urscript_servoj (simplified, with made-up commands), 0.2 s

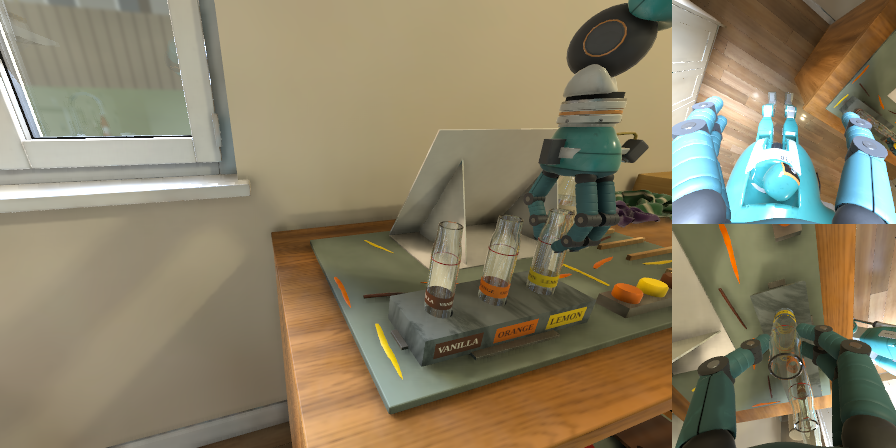R joints 27 134 -65 123 -62 40 35, 195 -537 139, -2 1 -100, -76 65 2, 26, tips 0 -22 145, 12 21 146, -12 21 146. L joints 122 32 -67 72 -69 107 -19, 440 -21 428, 1 0 -100, 0 -100 0, 126, tips 0 75 145, 12 -74 147, -12 -74 147. Torso joints 479. Base. Head -46 21. Camera 173 -67 292, 65 -67 -36, -72 -70 0
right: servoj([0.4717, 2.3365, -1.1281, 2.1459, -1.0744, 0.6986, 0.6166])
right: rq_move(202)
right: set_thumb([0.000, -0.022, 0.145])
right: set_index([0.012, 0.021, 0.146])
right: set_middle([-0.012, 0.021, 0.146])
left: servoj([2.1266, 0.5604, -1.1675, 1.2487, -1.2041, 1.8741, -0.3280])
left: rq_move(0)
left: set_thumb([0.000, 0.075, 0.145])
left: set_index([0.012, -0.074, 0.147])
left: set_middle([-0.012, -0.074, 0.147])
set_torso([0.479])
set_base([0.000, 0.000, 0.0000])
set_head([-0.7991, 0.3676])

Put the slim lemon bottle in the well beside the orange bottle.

right: rq_move(190)
right: set_thumb([0.000, -0.026, 0.146])
right: set_index([0.012, 0.024, 0.146])
right: set_middle([-0.012, 0.025, 0.147])
set_head([-0.7969, 0.3663])
